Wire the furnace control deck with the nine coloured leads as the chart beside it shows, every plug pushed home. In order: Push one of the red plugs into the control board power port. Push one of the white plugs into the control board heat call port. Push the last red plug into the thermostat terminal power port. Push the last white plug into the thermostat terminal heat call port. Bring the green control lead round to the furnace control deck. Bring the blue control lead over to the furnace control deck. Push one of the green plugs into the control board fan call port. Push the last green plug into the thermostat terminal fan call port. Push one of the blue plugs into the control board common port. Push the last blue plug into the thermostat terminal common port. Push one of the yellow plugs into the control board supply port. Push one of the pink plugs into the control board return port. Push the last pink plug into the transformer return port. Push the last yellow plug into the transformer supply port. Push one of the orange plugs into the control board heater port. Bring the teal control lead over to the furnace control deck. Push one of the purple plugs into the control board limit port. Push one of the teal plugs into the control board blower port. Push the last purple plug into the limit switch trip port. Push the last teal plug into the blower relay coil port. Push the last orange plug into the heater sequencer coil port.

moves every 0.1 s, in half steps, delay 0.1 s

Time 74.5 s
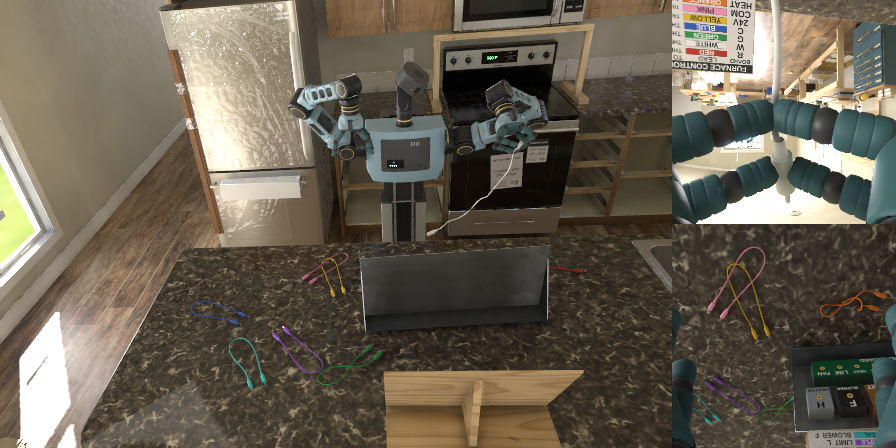C532 R500668642500600500600500493111t519434631i519566631m481566631r481434631e456642697 L626659591509557418599501511000t519501608i519489607m481490608r481510608e668666682

hold
hold
hold
E493501
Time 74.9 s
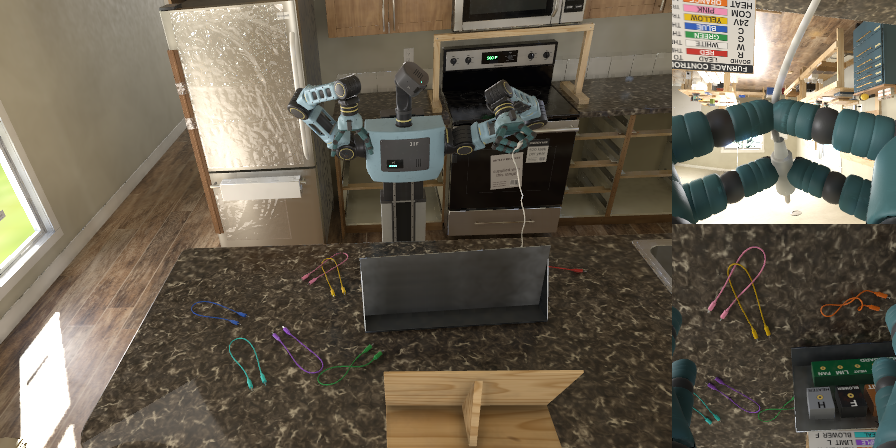C532 R500668641500600500600500493111t519434631i519566631m481566631r481434631e456642697 L626659591509557419599501511000t519501608i519489607m481490608r481510608e668666682

E474504
E444509
E412514
E383518
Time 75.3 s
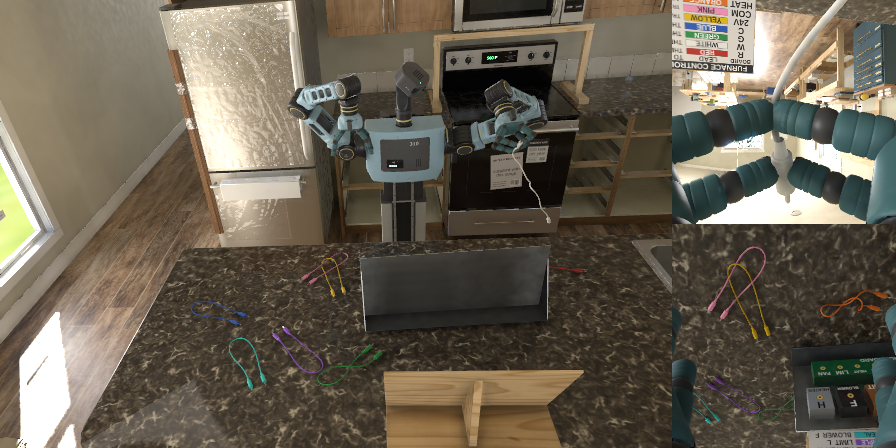C532 R500668642500600500600500493111t519434631i519566631m481566631r481434631e456642697 L625658591509557418599501511000t519500608i519489607m481490608r481510608e668666682

E362521
E351522
E349523
E359521
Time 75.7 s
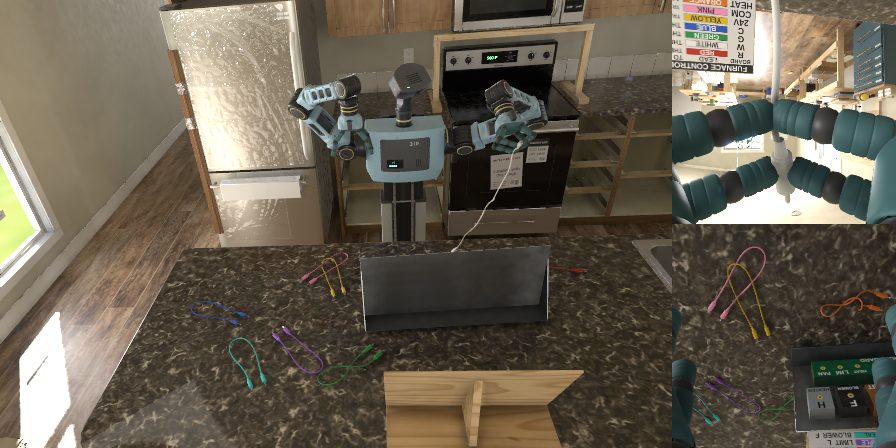C532 R500668642500600500600500493111t519434631i519566631m481566631r481434631e456642697 L625658591509557419599501511000t519500608i519489607m481490608r481510608e668666682

E378519
E406514
E440509
hold
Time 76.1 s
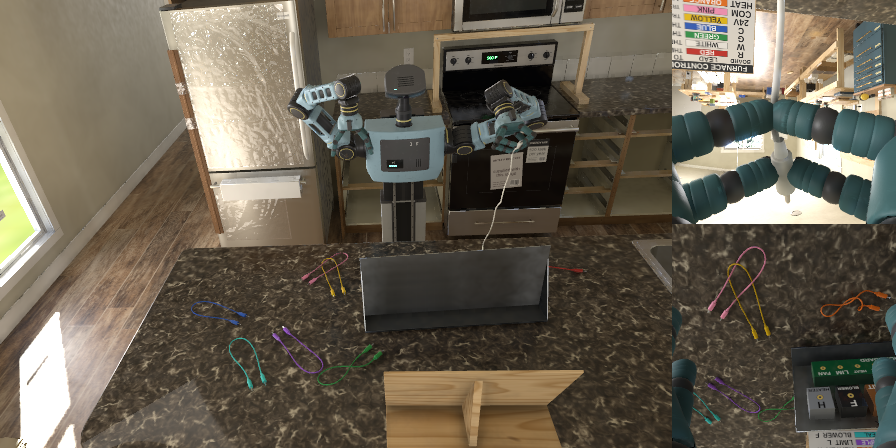C532 R500668642500600500600500493111t519434631i519566631m481566631r481434631e456642697 L625658591509557418599501511000t519500608i519489607m481490608r481510608e668666682

hold
hold
hold
hold
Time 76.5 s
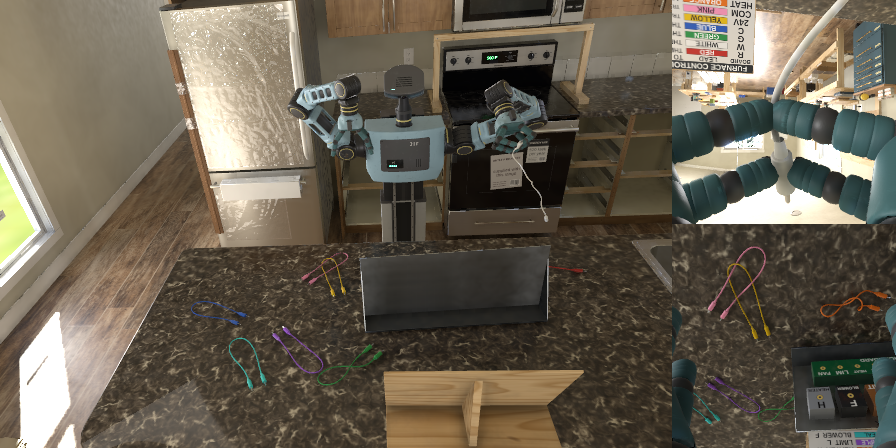C532 R500668642500600500600500493111t519434631i519566631m481566631r481434631e456642697 L625658591509557418599501511000t519500608i519489607m481490608r481510608e668666682

hold
hold
hold
hold
